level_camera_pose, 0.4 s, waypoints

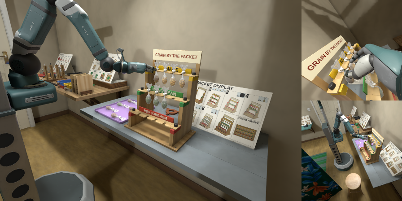R 9 100 826, 69 18 70, 71 0 -71, 19, tips 15 23 124, 15 71 125, 6 44 74. Base. Camera 446, 1 33 95, 100 -4 0
R502525456569518570571500429019t500500500i500500500m500500500 B500500500

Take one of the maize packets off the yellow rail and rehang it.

R508525464567518572574501432012t500505500i500495500
